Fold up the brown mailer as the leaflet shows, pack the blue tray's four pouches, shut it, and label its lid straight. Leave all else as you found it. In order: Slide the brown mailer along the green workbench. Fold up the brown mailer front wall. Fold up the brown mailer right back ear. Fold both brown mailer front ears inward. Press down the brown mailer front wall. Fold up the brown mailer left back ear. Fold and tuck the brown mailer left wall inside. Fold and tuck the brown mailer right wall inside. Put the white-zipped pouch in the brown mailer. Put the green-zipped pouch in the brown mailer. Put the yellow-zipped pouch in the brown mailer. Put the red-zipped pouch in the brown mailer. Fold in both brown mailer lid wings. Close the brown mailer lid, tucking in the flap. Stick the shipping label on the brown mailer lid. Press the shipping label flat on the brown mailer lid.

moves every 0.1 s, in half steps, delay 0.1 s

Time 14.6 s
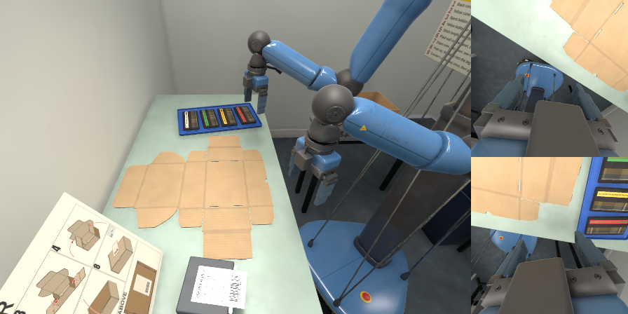C541 R521615454500600500458500591094e594580431 L547613348500600500458500591094e623574334

hold
B500498495
B501493483
B501487467
B501482452
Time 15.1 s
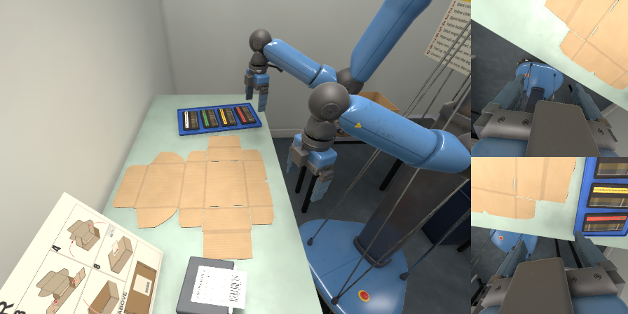C541 R523614460500600500461499592094e594580434 L545613353500600500461499592094e621574336

R497504509 L497500509 B501478441
B502475435
B502474434
B501476438
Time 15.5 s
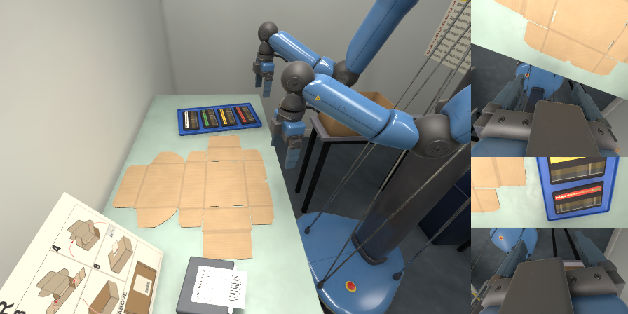C541 R534615494500600500479500598094e600580452 L536613384500600500479500598094e609574351

B500480446
B501484457
B501490471
B500496488
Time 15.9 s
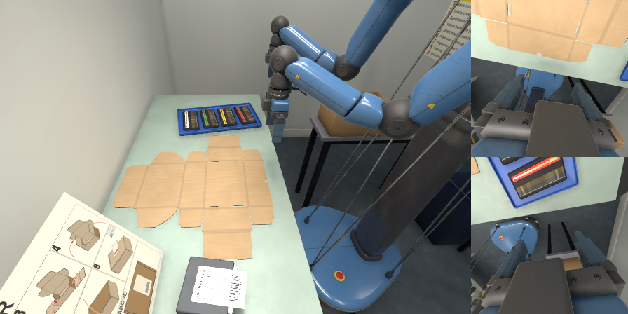C541 R549615519500600500495500600094e608580469 L534613411500600500495500600094e600574368

hold
hold
hold
hold
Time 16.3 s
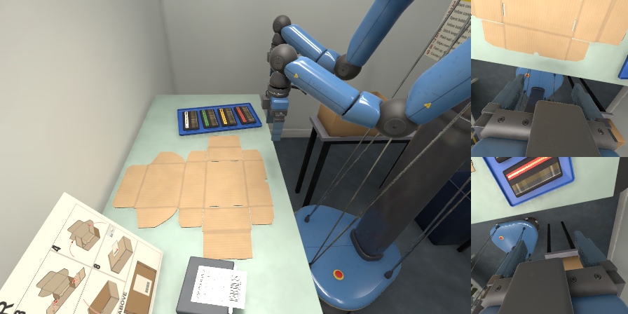C541 R550615519500600500496500600094e609580471 L534613411500600500496500600094e599574370

hold
hold
R500508500e500508500 L500508500e500508500
R501524497e500524500 L501524497e500524500
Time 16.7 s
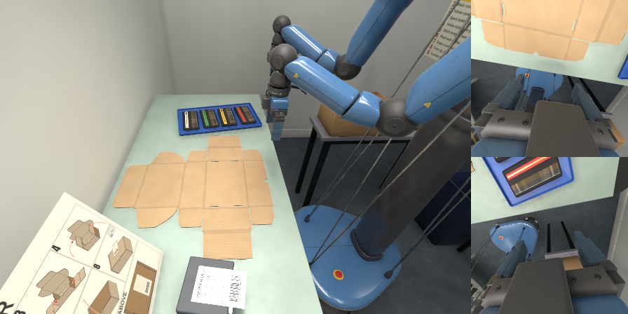C541 R550616520500600500496500600094e609581471 L534614412500600500496500600094e599575370

R501538497e500538500 L501540497e500538500
R500546500e502542499 L500548500e500542500
R498548501e502540499 L500548500e502542499
R500544500e500540500 L500542500e502540499
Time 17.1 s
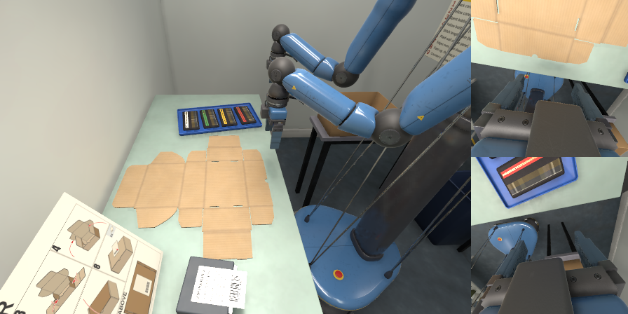C541 R550624520500600500496500600094e609587471 L534623412500600500496500600094e599582370

R500530500e498540501 L500530500e498538501
R500512500e497526502 L500512500e497526502
R500500500
hold
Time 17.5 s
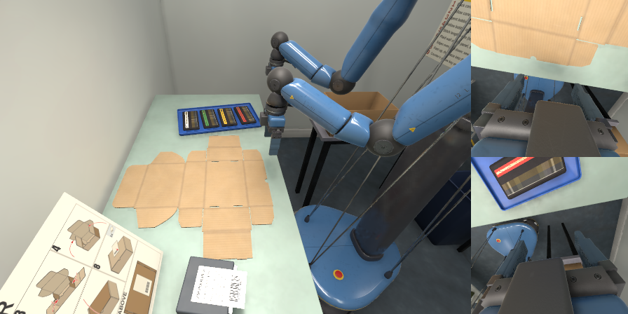C541 R550630520500600500496500600094e609595471 L534628412500600500496500600094e599590370

hold
hold
E501500
E517500
E545500
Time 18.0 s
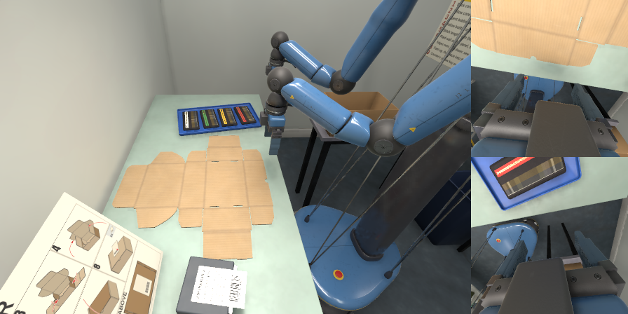C541 R550630520500600500496500600094e609595471 L534628412500600500496500600094e599589370

E575500
E591500
E585500
E559500
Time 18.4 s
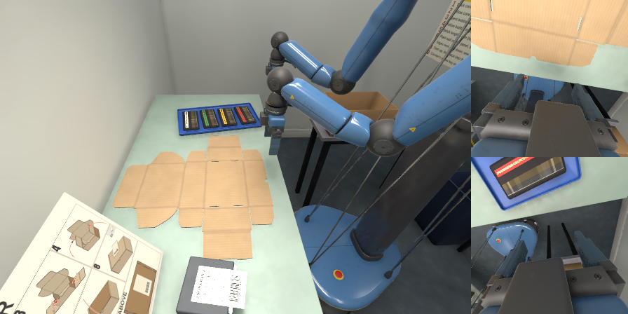C541 R550630520500600500496500600094e609595471 L534628412500600500496500600094e599589370

hold
hold
hold
hold
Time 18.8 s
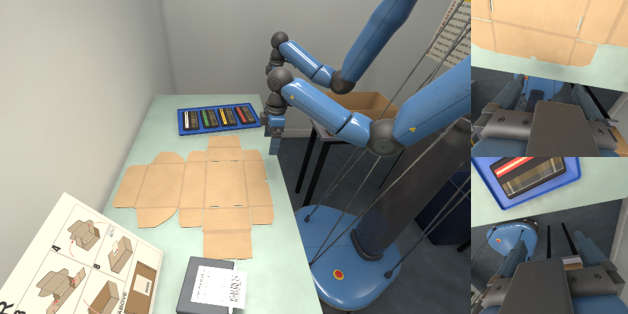C541 R550630520500600500496500600094e609595471 L534628412500600500496500600094e599589370

hold
hold
R501504484502492502496 L486508491502500502492
R505508464504484506486 L465518481504500506475
R508512440504474510500 L445526468504500508500
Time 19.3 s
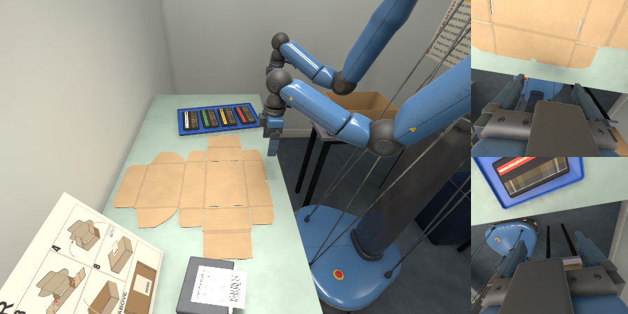C541 R551630517499600501491499600094e610595470 L531630410499600501496499600094e599589369

R511518418504464512473 L428534457506498510460
R514522397507456514500 L418540451509498514472
R518524385509450514480 L414542449509498514467
R518524381507448514500 L412540449509498514500
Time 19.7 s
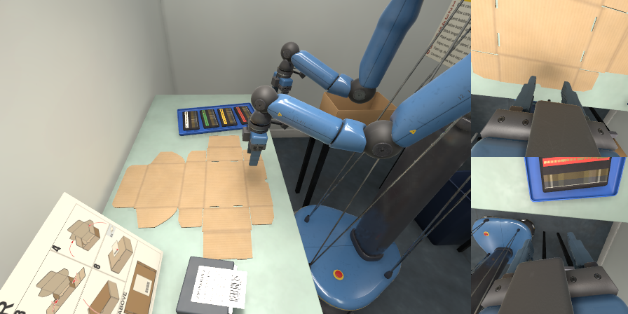C541 R553635498489599504463492593061e624598459 L515638401491599506495493600045e594588366

R518526381507448516487 L412540451509500516476
R524526381505448518500 L412540451509500516500
R530526381505446520487 L416540451507498514482
R530526381505446522500 L428538459506498512500
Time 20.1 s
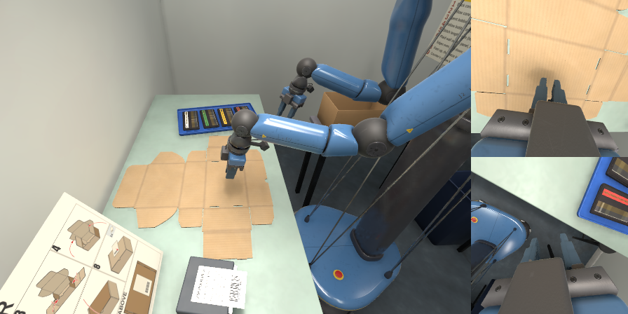C541 R558640471475597502431481570035e647595451 L495647390481597512495486599007e585584362

R530526383505448520487 L443534468506500510500
R530524385505448520500 L465534481
R526524389505450518491 L486534493500498504500
R524526393503454518500 L496534498
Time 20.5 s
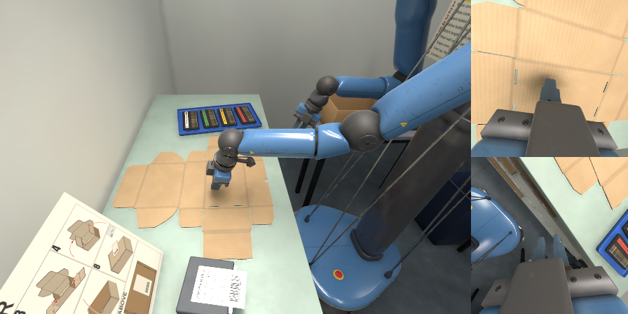C541 R565646445462592494413466537010e665589463 L485655384476596516496483598000e575578360

R520530395503458518495 L498532500
R513532411503466514500 L512522502500502498500
R504534432502476512500 L530516501
R496536448500486512500 L548518502502500492500
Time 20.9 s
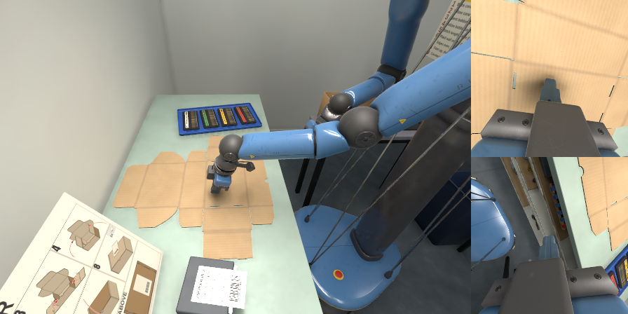C541 R569652425454587485411455510000e660588481 L485659384475595516496483598000e573576360

R492538456500494510500 L560518502502500490500
R489542462500498510500 L568518502500502488500
R487544468498500510500 L572518503500502488500
R487540474498500508500 L570518503500502488500
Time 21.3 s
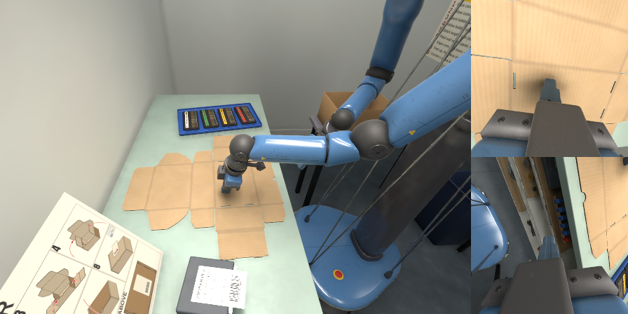C541 R567661416447583483415447505000e650591483 L496659384479596516496482598000e583583359

R489532478498500506500 L568518504500502488500
R493520486500500504500 L568518504500502488500
L568518504502502490500
L562518502502502490500
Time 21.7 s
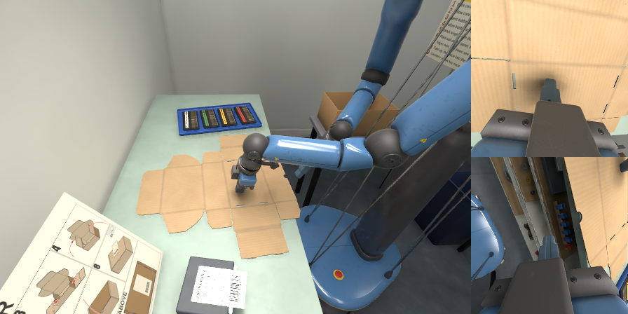C541 R565667412444581483418444506000e645593480 L508659385484597516496483598000e593589358

L554518502500502490500
L538518503
L522518501500500494500
L514516499
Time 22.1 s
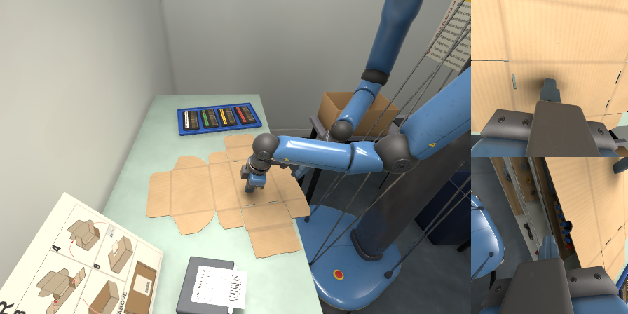C541 R565667412444581483418444506000e645593480 L515659385486598517496482598000e600592357

hold
R498500500
R490498504500498500500 L512518500
R478496511500492500500 L512522500
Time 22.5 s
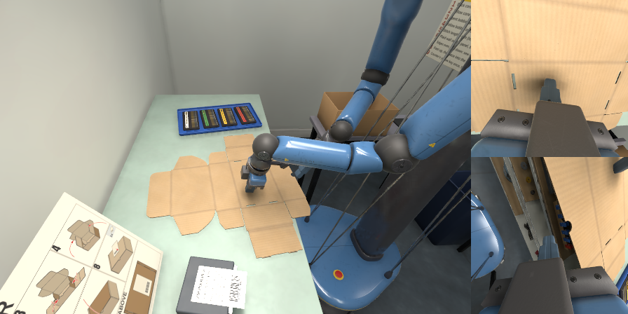C541 R565667412444581483418444505000e645593480 L515659385487598517496482598000e600592357

R471496517500488500500
R467496519500488500500
R467492517500488500500
R469486515500488500500
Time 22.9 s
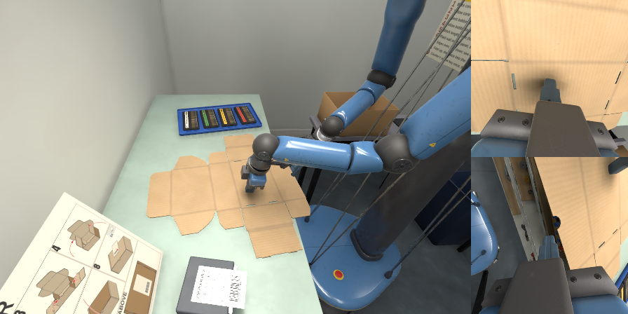C541 R558666416445581478417444498000e649593476 L515659385487598517496482598000e600592357

R476476511500492500500
R484462503500496498500
R486456499
R482452497502500496500
